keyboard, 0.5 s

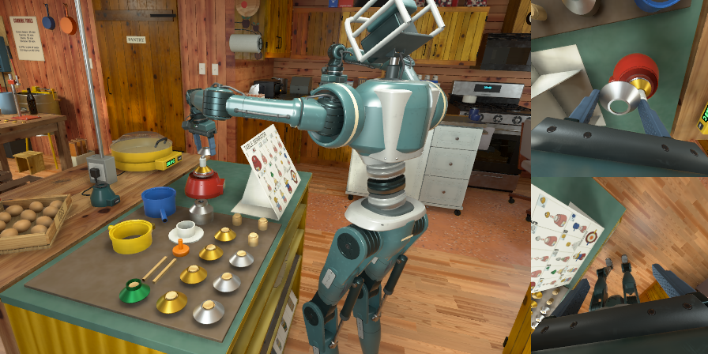R 289 190 1390, 0 100 0, 83 0 56, 110. L -223 359 1211, 11 98 14, -78 0 62, 68. Base. Camera 566, 1 36 93, 100 -3 0

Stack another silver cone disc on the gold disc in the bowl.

L> a23 f11 w54 q6 x10
